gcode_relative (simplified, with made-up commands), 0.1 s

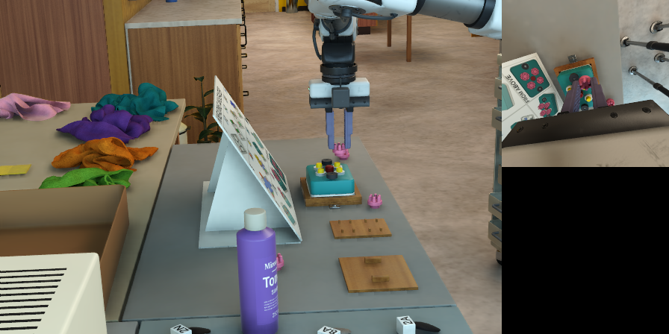R 488 -325 91, 0 0 -100, -97 26 0, 20. Base. Camera 1008 1079 497, -23 -93 -29, -97 25 -4

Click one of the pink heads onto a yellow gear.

G91 G1 X2.8 Y5.1 Z-3.2 A-0.3 B0.0 C0.5 S11.5
